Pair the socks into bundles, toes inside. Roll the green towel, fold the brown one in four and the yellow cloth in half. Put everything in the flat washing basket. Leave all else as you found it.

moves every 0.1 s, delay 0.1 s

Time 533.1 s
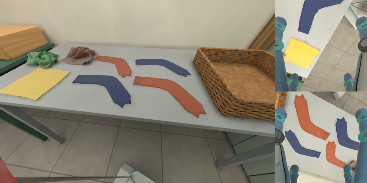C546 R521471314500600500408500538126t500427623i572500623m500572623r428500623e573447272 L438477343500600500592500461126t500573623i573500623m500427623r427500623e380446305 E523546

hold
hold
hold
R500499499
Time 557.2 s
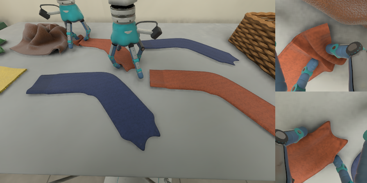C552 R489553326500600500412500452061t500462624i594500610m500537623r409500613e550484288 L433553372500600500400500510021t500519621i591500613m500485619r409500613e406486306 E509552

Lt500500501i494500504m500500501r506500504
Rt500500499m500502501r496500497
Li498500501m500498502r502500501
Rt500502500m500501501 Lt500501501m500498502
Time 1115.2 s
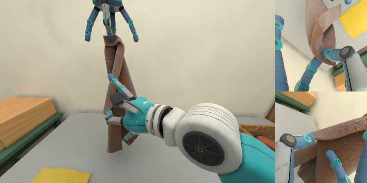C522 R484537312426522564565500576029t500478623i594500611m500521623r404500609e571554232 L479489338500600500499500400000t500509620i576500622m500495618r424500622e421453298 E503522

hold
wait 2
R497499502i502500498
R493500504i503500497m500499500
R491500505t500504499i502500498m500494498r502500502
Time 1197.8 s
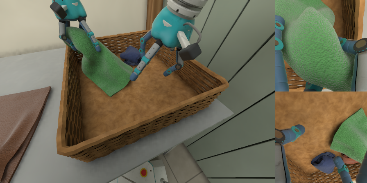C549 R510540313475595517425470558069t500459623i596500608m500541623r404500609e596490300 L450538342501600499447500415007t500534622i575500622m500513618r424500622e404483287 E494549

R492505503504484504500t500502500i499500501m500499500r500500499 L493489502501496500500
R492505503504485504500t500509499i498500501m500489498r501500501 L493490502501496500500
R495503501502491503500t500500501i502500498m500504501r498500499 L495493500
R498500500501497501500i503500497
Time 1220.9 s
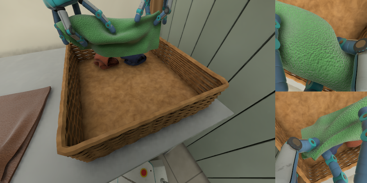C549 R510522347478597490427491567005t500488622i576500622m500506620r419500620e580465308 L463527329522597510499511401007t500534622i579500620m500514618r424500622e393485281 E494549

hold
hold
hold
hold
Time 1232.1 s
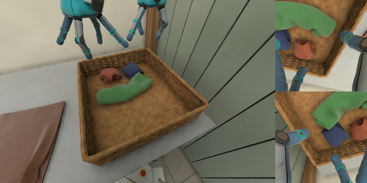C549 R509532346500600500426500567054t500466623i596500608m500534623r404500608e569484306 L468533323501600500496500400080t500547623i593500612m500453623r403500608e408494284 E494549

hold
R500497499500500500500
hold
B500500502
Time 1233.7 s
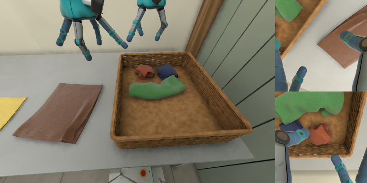C549 R508532346500600500426500567054t500466623i596500608m500534623r404500608e568484306 L467533323500600500497500400080t500547623i593500612m500453623r403500608e408494284 E494549

B493522582
B494525576
L501498499 B496527572
B498529566
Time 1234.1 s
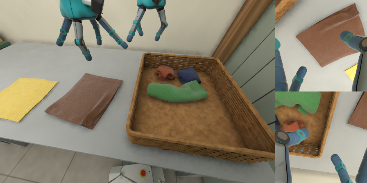C549 R508532346500600500425500567054t500466623i596500608m500534623r404500608e569484306 L467533323500600500497500400080t500547623i593500612m500453623r403500608e408494284 E494549

B500531553
B501533541
B503535523
R502498499500501500500 L502498500
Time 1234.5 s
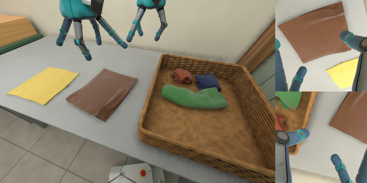C549 R508532346500600500425500566054t500466623i596500608m500534623r404500608e569484306 L467533323500600500497500400080t500547623i593500612m500453623r403500608e408494284 E494549

R500498499
hold
R502498498
hold
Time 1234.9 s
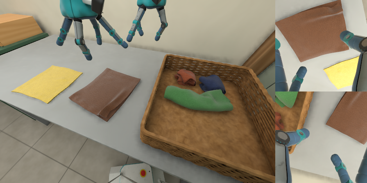C549 R508532346500600500426500567054t500466623i596500608m500534623r404500608e569484306 L467533323500600500497500400080t500547623i593500612m500453623r403500608e408494284 E494549

hold
hold
hold
hold
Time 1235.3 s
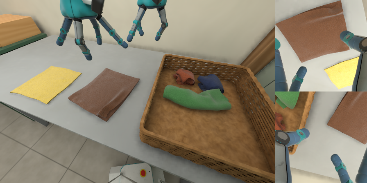C549 R508532346500600500426500567054t500466623i596500608m500534623r404500608e569484306 L467533323500600500497500400080t500547623i593500612m500453623r403500608e408494284 E494549

hold
B500500500 E503501
E519504
E542509
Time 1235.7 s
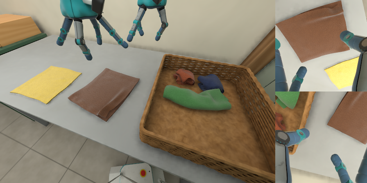C549 R509532346500600500426500568054t500466623i596500608m500534623r404500608e569484305 L468533324500600500496500400080t500547623i593500612m500453623r403500608e408494285 E495549

R503498499 L502498499 E557512
R504500500500501500500 L503499501500501500500 E553511
R502499499
R498498498 L499498498500500500500
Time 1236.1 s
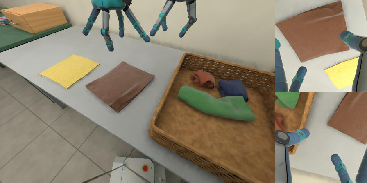C551 R534531342500600500443500582054t500466623i596500608m500534623r404500608e584483289 L488532329500600500475500403080t500547623i593500612m500453623r403500608e422493303 E507551

R497498499500499500500 L498499498
L498499500500499500500
L499499500
R499498499
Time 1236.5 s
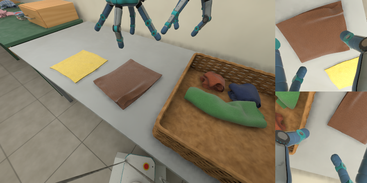C552 R537531341500600500445500583054t500466623i596500608m500534623r404500608e585483287 L491532329500600499472500404080t500547623i593500612m500453623r403500608e424493306 E509552

hold
R499499498500503500500 L498500502t500498500m500504500r501500501
R498502498500510500500 L493502509500501500500t500494499i502500499m500509499r503500502e494491503
R495505496500515500500 L490504514500502500500t500498500i503500497m500502500r501500500e491488504
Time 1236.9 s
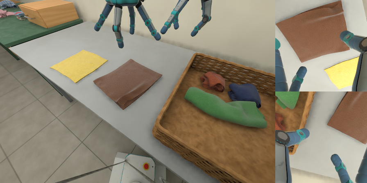C552 R536531341500600500448500585054t500466623i596500608m500534623r404500608e585483287 L491533330500600499472500404078t500546623i593500612m500455623r404500608e423492307 E509552

R493506496500517500500 L489505516r499500499e492493502
R493507495500517500500 L489507515501501500500t500500501m500498500
R492507496501517500500 L489508515501502500500t500499500m500499500
R490508496501516500500t500499500 L489509515500502500500t500498500m500503500
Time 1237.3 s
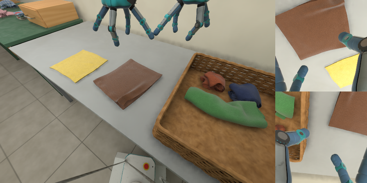C552 R534534339500600500471500596054t500466623i596500608m500534623r404500608e583486287 L486536337500600500470500405074t500544623i595500609m500457623r403500608e420490307 E509552

R490509496500516500500 L488509515t500495499i498500502m500509499r503500503
R489510496500517500500 L489510514500501500500t500498500i501500500m500502500r501500500
R488511496500517500500 L489510514501502500500
R488511495500517500500m500501500 L489511514t500499501m500498501
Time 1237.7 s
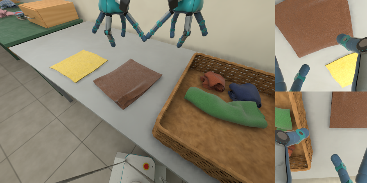C552 R530538338500600500493500600055t500466623i596500609m500534623r404500608e580489286 L482540343500600500468500405065t500540623i595500609m500462622r404500609e419490307 E509552

R488512495500516500500 L489511514500501500500t500499500i499500501r497500497
R487513496501514500500 L489512513500502500500t500498500i501500499m500503500r497500497
R486513496501511500500 L489513512500502500500t500494499i499500500m500509499r498500498
R485514495500508500500 L488514512500502500500t500498500i502500498m500502500r497500497
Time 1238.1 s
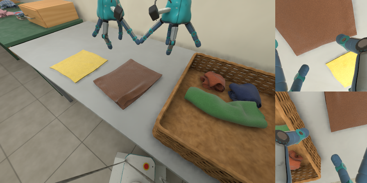C552 R524545337500600500519500598056t500465623i596500609m500535623r404500608e575494285 L476546350500600500465500406065t500539623i595500610m500461623r407500611e419492306 E509552

R483516495500507500500 L489515513501502500500i503500497
R481517496500507500500 L489516513501503500500t500501500i503500497m500498500r497500497
R480518496500507500500 L489517512i503500497
R479520496501506500500 L489518512500502500500t500498500i502500498m500504500r496500497
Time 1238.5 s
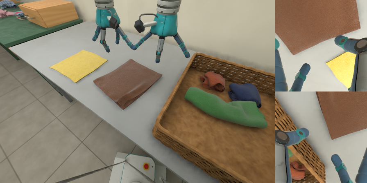C552 R517551335500600500528500596056t500465623i596500609m500535623r404500608e569497285 L472552356500600500462500407061t500537623i594500611m500463623r408500612e420493306 E509552

R478521496501506500500 L489519512500503500500t500494499i501500499m500509499r498500498
R477522496500507500500 L489520511t500499500i503500497m500502500r496500496
R475523496500507500500 L489521511500502500500t500499500r497500497
R480518497500506500500 L491517509500502500500t500501501i503500497r498500498
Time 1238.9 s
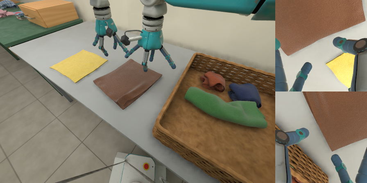C552 R506563334500600500539500592056t500465623i596500609m500535623r404500608e555500282 L467563362500600500459500409053t500534623i592500612m500468623r408500612e425496305 E509552

R490508498 L496507504
L499500501
Lr498500498
L500498499
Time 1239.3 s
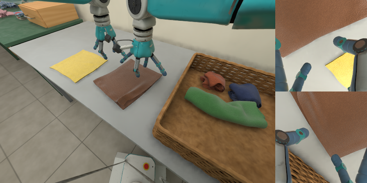C552 R502566333500600499543501590056t500465623i596500609m500535623r404500608e551500281 L465566364500600500458500409056t500535624i592500612m500466623r409500613e426496305 E509552

Lr497500497
hold
hold
hold
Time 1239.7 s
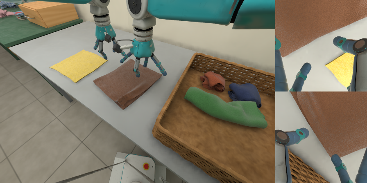C552 R502566333500600500543500591056t500465623i596500609m500535623r404500608e551500281 L465566364500600500458500409056t500535624i592500612m500466623r410500614e426496305 E509552

R500501499 L500501499
R500507499e501506501 L500507499e502515496
R500515499e501515501 L501515498e504530494
R500520500e501521501 L500521498e505536493
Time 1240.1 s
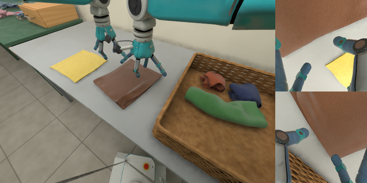C552 R502567333500600500542500591056t500465623i596500609m500535623r404500608e551501281 L465567364500600500458500409056t500535624i592500612m500466623r410500614e427501304 E509552

R500520499e500522501 L500520499e505533495
R500516499e501519501 L500516499e505529495
R500508499e501512501 L500508499e505520496
Le504509497
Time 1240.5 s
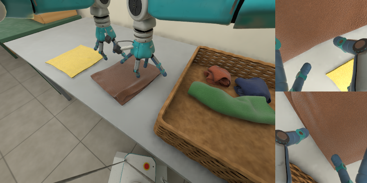C552 R502567333500600499543501590056t500465623i596500609m500535623r404500608e552500282 L465566364501600500458500409056t500535624i592500612m500466623r410500614e429504301 E509552

hold
hold
hold
hold
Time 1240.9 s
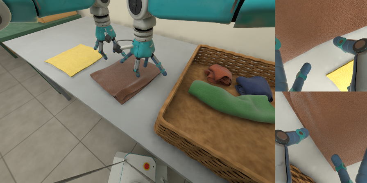C552 R502567333500600500543500591056t500465623i596500609m500535623r404500608e552500282 L465566364500600500458500409056t500535624i592500612m500466623r410500614e430504301 E509552

R500498499
Re502504501 L500498499e498504501
Re505507503 Le497508501
R500498500e506510504 L500498499e495512502
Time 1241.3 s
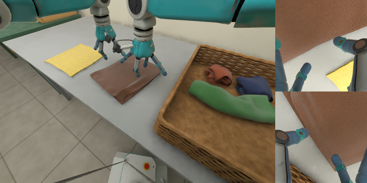C552 R502566333500600500542500591056t500465623i596500609m500535623r404500608e552500282 L465566364500600500458500409056t500535624i592500612m500466623r410500614e430504301 E509552

Re506511504 L500497500e495513502
Re506513504 Le495514503
Re506513504 Le495514503
Re506513504 Le495514503
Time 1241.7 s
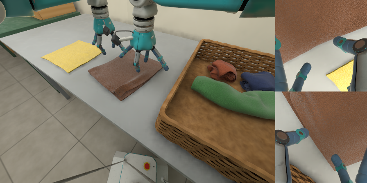C552 R502558333500600500542500591056t500465623i596500609m500535623r404500608e555498284 L465558364500600500458500409056t500535624i592500612m500466623r410500614e427504302 E509552

Re505511504 L500499499e496513503
R500499499e503510503 Le497511503
Re502508502 Le499508502
R500499499
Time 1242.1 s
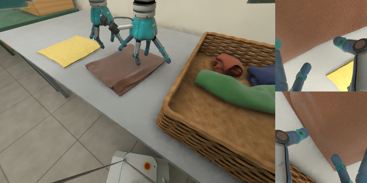C552 R502551333500600500542501591056t500465623i596500609m500535623r404500608e557495285 L465551364500600500458500409056t500535624i592500612m500466623r410500614e425501303 E509552

hold
hold
hold
R501507499 L501507498500501500500
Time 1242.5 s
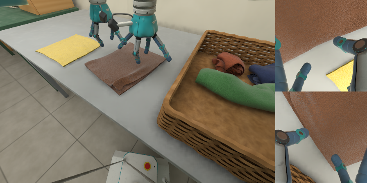C552 R502550333500600500542500591056t500465623i596500609m500535623r404500608e557495285 L465550364500600500458500409056t500535624i592500612m500466623r410500614e425501303 E509552

R502514499501501499500 L502514496
R503516499 L503516495500501500500
R502514499500501500500 L503514495500502500500
R502512499500501500500 L502513496
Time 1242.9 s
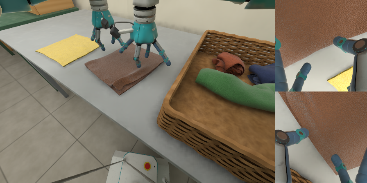C552 R503555333501600500543499590056t500465623i596500609m500535623r404500608e557497284 L466555363500600500457500410056t500535624i592500612m500466623r410500614e426503302 E509552

R501511499500501500500 L501511497500501501500
R501510498500501500500 L501510498
R501509498 L501508498500501500500
R500507499501501500500 L500507498
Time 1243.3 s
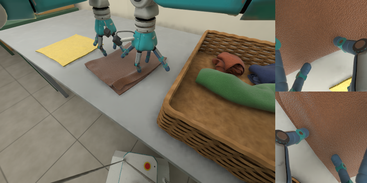C552 R504562333501600500545500589056t500465623i596500609m500535623r404500608e556500283 L467562362499600500455499411056t500535624i592500612m500466623r410500614e428505301 E509552

R500506500 L499506499
R500505499 L500505499
R500505499 L500504499
R500504499 L499503499
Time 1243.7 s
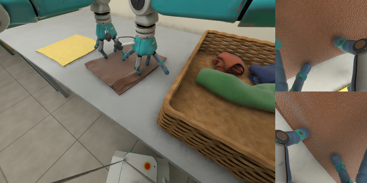C552 R504565333501600501546499589056t500466623i596500609m500535623r404500608e555501282 L467565362500600500455500411056t500535624i592500612m500466623r410500614e428506301 E509552

R500502499 L499502499
R500501499 L500501499
Lt500500499
Lt500499499i504500496r493500494
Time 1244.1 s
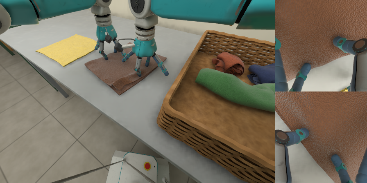C552 R504565333500600501545499589056t500466623i596500609m500535623r404500608e554501282 L467565362500600500455500411055t500534623i592500612m500466623r410500614e429506301 E509552

Rt500505499i499500501m500493499r501500501 Lt500495499m500506499r494500495
Rt500509498i495500504m500486497r505500504 Lt500491498i502500499m500512497r497500498
Rt500512497m500482495 Lt500487496i499500501m500518494r502500502
Rt500512496i495500504m500483494r505500504 Lt500486496i496500503m500518494r505500504
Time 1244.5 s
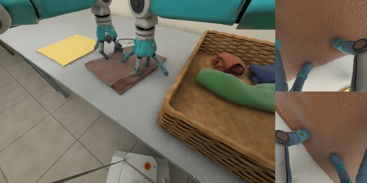C552 R504566333500600501545499589042t500471622i594500611m500527622r406500611e555501282 L467566362500600500455500411043t500528622i592500612m500472621r407500611e429506301 E509552

Rt500508498i495500504m500490497r505500504 Lt500491498i494500504m500512497r506500505
Rt500503500i495500504m500497500r505500504 L500499500t500496500i495500504m500504500r505500504
Rt500500502i494500504m500503503r506500504 Lt500499502i494500504m500499503r504500503
Rt500499502i494500504m500504503r506500504 Lt500501502i495500503m500497503
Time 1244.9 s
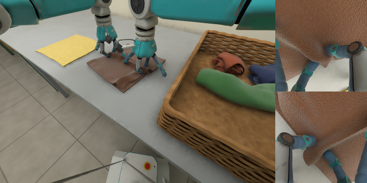C552 R504566333500600501546499589022t500480620i589500615m500516618r411500614e554501282 L467566362500600500455499411020t500518619i588500616m500485618r412500616e429506300 E509552

Rt500498502i497500502 Li498500501m500497503r501500500
Ri502500499m500504502r499500499 Lt500502501i503500498m500496502r497500498
Rt500496502i508500494m500506502r492500494 Lt500505502i509500494m500494502r496500497
Rt500495502i509500493m500507502r489500492 Lt500506502i509500493m500492502r490500492
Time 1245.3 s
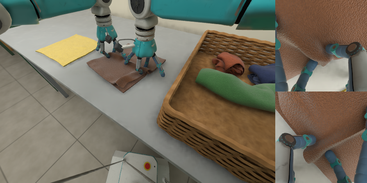C552 R504566333500600501546499589026t500480621i585500617m500519621r416500618e555501282 L467566362500600500455500411024t500519621i585500617m500482621r415500618e429506301 E509552

Rt500495502i508500493m500506502r490500492 Lt500506502i507500494r493500494
Rt500495501i506500495m500505502r494500495 Lt500506501i506500495m500493502r494500495
Rt500498501m500503501 Lt500502501m500497501r493500494
Rt500503499i501500500m500496499r499500500 Lt500496499i501500499m500504499r494500495
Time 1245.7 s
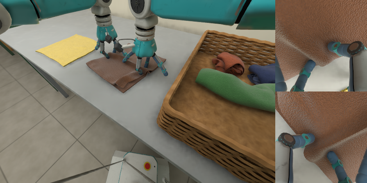C552 R504566333500600501546499589034t500477622i594500610m500524622r405500609e555501282 L467566362500600500455500411034t500524623i594500610m500476622r410500614e429506301 E509552

Rt500507498i496500503m500491497r502500502 Lt500491497i497500503m500512496r497500498
Rt500510497i495500504m500486495r505500504 Lt500487495i495500504m500518493r502500502
Rt500510496i493500506m500486494r505500504 Lt500488495i495500504m500518492r505500504
Rt500510495i496500503m500486493r505500504 Lt500490496i495500504m500513494r506500505
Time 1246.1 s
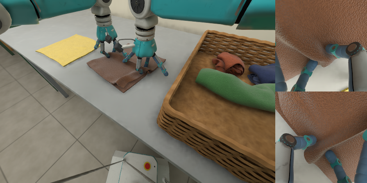C552 R504566333500600501546499589021t500482621i592500613m500517620r406500610e555501282 L467566362500600500455499411019t500517620i594500611m500485619r407500611e429506301 E509552

Rt500509496i497500502m500488494r505500504 L500499499i495500504m500510495r505500504
Rt500506498i497500502m500491497r506500504 Lt500494498i495500504m500508497r504500503
Rt500508497i497500502m500489495r506500504 Lt500493497i494500504m500510495
R500499499t500512494i496500502m500484491r506500504 Lt500491496m500512493r502500501
